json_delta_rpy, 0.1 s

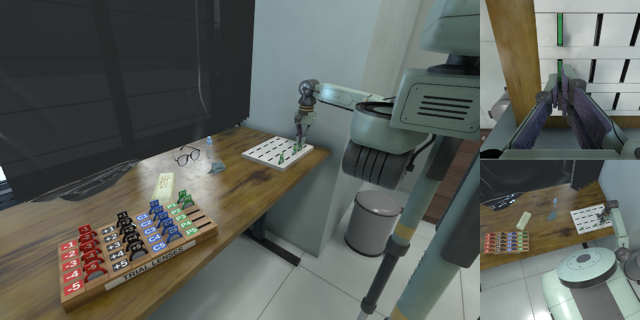R 534 -467 63, 0 0 -100, 99 -11 0, 3. Base. Camera 237 523 451, 49 -75 -44, -83 -55 2

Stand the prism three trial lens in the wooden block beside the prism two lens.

{"arm": {"position": {"x": 0.0, "y": 0.5, "z": 13.2}, "grip": 0.00}}
